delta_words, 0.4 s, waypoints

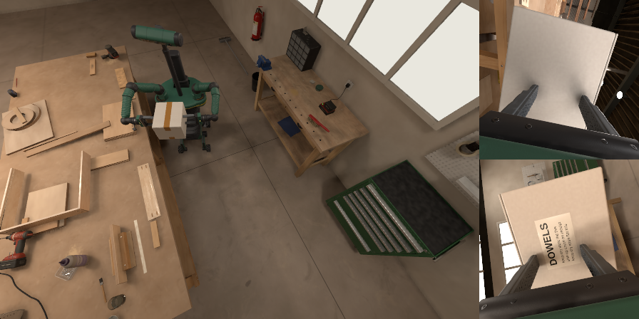R -701 1275 1016, 100 1 3, -1 100 0, 80. L -442 1273 1038, -99 -1 -13, 1 -100 -1, 80. Base. Camera 1493, 3 89 45, 100 -4 0

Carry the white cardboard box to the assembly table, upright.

R right 16 up 7 away 4 tipright 1 open 1 L left 16 up 5 away 2 tipright 1 open 1 B485495473
